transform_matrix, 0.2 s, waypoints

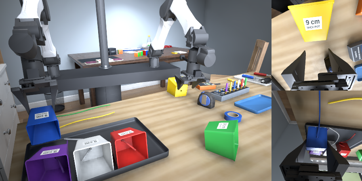R 557 -283 114, 47 7 -88, -16 99 -1, 65. L 391 335 69, -9 -1 -100, 7 100 -1, 75. Camera 1145 -143 364, -90 26 -34, 29 96 -3
right matrix: -0.867 -0.162 0.471 0.557 -0.145 0.987 0.073 -0.283 -0.476 -0.005 -0.879 0.114; gripper: 0.065
left matrix: -0.994 0.067 -0.089 0.391 0.068 0.998 -0.007 0.335 0.088 -0.013 -0.996 0.069; gripper: 0.075

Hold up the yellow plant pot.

right matrix: -0.838 -0.144 0.526 0.562 -0.124 0.990 0.074 -0.283 -0.531 -0.003 -0.847 0.107; gripper: 0.060
